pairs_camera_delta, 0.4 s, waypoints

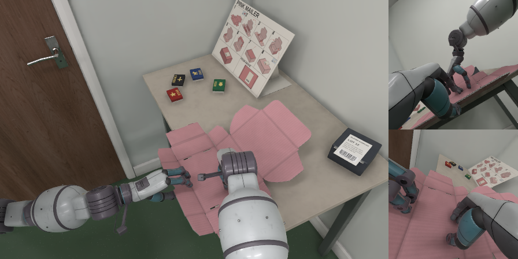R 108 165 994, 7 68 73, -1 -73 68, 39, tips 20 29 153, 30 88 154, 6 88 154. L -39 191 955, 72 21 66, -56 73 38, 37, tips 22 -27 154, 30 -84 155, 6 -84 154. Base. Camera 864, -7 -69 -72

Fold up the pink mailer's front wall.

R: position x=+2 y=+11 z=+11 rotation rx=+0.8 ry=-0.2 rz=-0.1 grip=+1 thumb thumb_x=+2 thumb_y=-1 thumb_z=+1 index index_x=+0 index_y=+0 index_z=+0 middle middle_x=+0 middle_y=+0 middle_z=+0 | L: position x=+38 y=-43 z=-17 rotation rx=+0.6 ry=+1.0 rz=-1.1 grip=-37 thumb thumb_x=+3 thumb_y=-33 thumb_z=-9 index index_x=-1 index_y=+18 index_z=-5 middle middle_x=+0 middle_y=+9 middle_z=-3 | base forward=+0 left=+0 turn_left=+0.0
